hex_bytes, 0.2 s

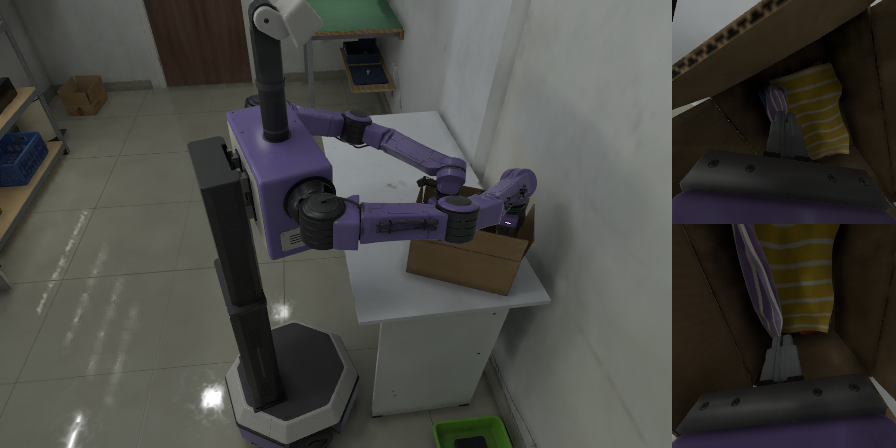R 480 941 936, -3 100 -7, 33 7 94, 2. L 309 941 993, -3 100 -4, 83 4 56, 2. Base. Camera 1102, -1 68 73, 100 1 0

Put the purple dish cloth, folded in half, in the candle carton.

8078288277D8805808FBD80F8148227C183696FF3B800800800
